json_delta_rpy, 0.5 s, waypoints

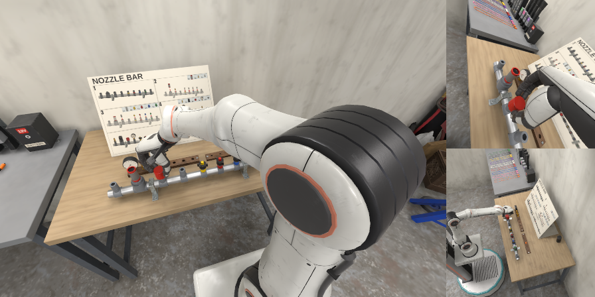R 524 248 125, 0 -1 -100, 68 73 -1, 43, tips 21 34 177, 33 98 178, 9 98 178, -14 57 93, -30 56 84. Base. Camera 20 134 680, 69 -20 -70, -28 -96 0

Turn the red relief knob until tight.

{"arm": {"position": {"x": 0.9, "y": 0.3, "z": -1.0}, "rotation": {"roll": 0.4, "pitch": 0.2, "yaw": 31.8}, "thumb": {"thumb_x": 0.4, "thumb_y": -0.2, "thumb_z": 0.0}, "ring": {"ring_x": -0.1, "ring_y": 0.1, "ring_z": -0.2}, "little": {"little_x": 0.0, "little_y": 0.7, "little_z": -0.7}}}
